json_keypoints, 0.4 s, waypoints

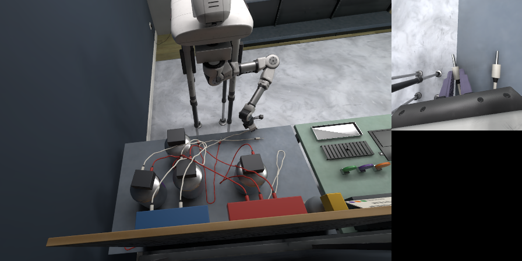R 441 257 755, -9 39 -91, 97 25 1, 14. Base. Camera 1144 -114 1910, -54 -3 -84, 8 99 -9
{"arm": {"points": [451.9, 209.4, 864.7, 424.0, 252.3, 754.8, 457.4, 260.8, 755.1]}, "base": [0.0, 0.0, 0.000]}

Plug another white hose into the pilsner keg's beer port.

{"arm": {"points": [462.4, 194.8, 935.5, 443.9, 238.1, 824.7, 463.7, 242.2, 824.8]}, "base": [0.1, 0.1, 0.000]}
